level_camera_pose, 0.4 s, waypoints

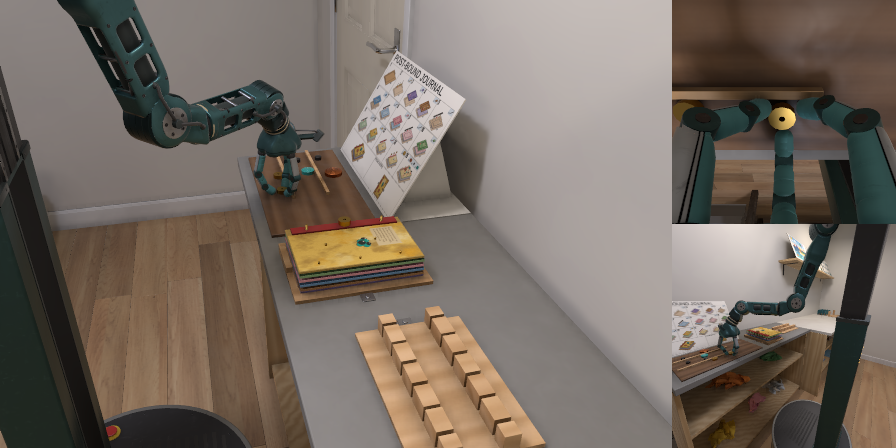R -128 606 1247, 0 100 0, -28 0 -96, 27, tips 0 -22 153, 19 11 153, -19 11 152. Base. Camera 630, 0 49 87, 100 0 0
R468651562500600500472500404027t500500500i500500500m500500500 B500500500

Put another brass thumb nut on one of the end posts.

R468652562500600500472500404004t500512495i486492493m514492494
